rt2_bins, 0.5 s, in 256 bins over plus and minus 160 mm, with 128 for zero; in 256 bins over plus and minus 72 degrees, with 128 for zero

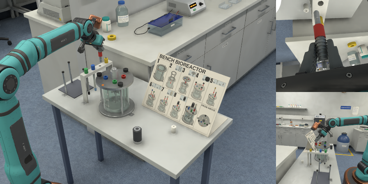R 615 393 287, 51 36 -78, -57 82 0, 20. Camera -20 -1125 1072, 41 73 -55, 86 -51 -3

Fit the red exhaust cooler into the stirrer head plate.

0 145 43 143 129 127 111 255
